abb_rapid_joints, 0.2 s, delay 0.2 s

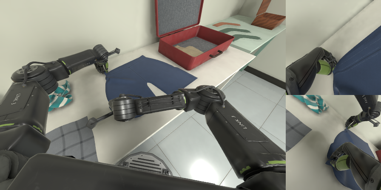R joints 73 -3 -90 112 39 -86 74, 314 171 37, -1 1 -100, 78 63 0, 0, tips 12 43 123, 19 58 125, 3 57 124, -13 52 122, -27 54 109. L joints 81 40 -89 64 -128 72 -105, 648 366 16, -3 -2 -100, -73 -69 4, 0, tips 16 -51 119, 22 -56 124, 4 -56 124, -12 -53 122, -27 -55 110. Torso joints 296. Base. Head 9 52. Camera 97 14 498, 61 9 -79, 15 -99 0
T_ROB_R: MoveAbsJ [72.6,-2.7,-89.5,112.2,38.8,-86.4,73.6], vmax, fine, tool0;
T_ROB_R: g_MoveTo 0.0;
T_ROB_R: Set_thumb [12.3,42.6,122.7];
T_ROB_R: Set_index [18.7,57.9,125.3];
T_ROB_R: Set_middle [3.3,56.9,124.2];
T_ROB_R: Set_ring [-13.1,52.5,121.6];
T_ROB_R: Set_little [-27.4,54.2,109.3];
T_ROB_L: MoveAbsJ [81.2,40.0,-89.2,63.9,-128.0,71.6,-104.8], vmax, fine, tool0;
T_ROB_L: g_MoveTo 0.0;
T_ROB_L: Set_thumb [15.8,-50.8,119.3];
T_ROB_L: Set_index [22.4,-55.5,124.0];
T_ROB_L: Set_middle [3.8,-55.7,124.4];
T_ROB_L: Set_ring [-12.5,-53.0,121.6];
T_ROB_L: Set_little [-27.2,-55.0,109.5];
Set_torso [295.9];
Set_base [0.0,0.0,0.0];
Set_head [8.5,51.6];

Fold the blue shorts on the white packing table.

T_ROB_R: MoveAbsJ [72.6,-2.7,-89.4,112.3,38.9,-86.5,73.6], vmax, fine, tool0;
T_ROB_R: Set_thumb [19.8,72.7,106.0];
T_ROB_R: Set_index [20.0,38.0,116.4];
T_ROB_R: Set_middle [4.3,48.1,120.2];
T_ROB_R: Set_ring [-12.9,51.3,121.1];
T_ROB_R: Set_little [-27.3,54.2,109.3];
T_ROB_L: MoveAbsJ [82.7,40.2,-88.8,65.0,-127.5,73.4,-105.1], vmax, fine, tool0;
T_ROB_L: Set_thumb [19.2,-69.8,108.2];
T_ROB_L: Set_index [20.2,-41.1,117.4];
T_ROB_L: Set_middle [4.6,-47.6,120.7];
T_ROB_L: Set_little [-27.1,-55.0,109.5];
